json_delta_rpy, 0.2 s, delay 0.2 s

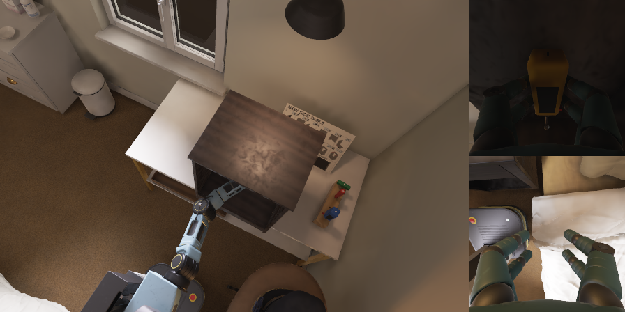R 204 -400 683, 0 0 -100, -1 -100 0, 50, tips 18 -33 131, 19 33 131, -19 33 132, -19 -33 131. L 87 775 1276, -23 3 97, -3 100 -4, 34, tips 18 26 130, 19 -25 130, -19 -25 130, -19 26 131. Base. Camera 195 205 2448, -12 39 -91, 88 47 8

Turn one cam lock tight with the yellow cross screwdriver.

{"left": {"position": {"x": -2.5, "y": 0.4, "z": 0.6}, "grip": 0.18}}
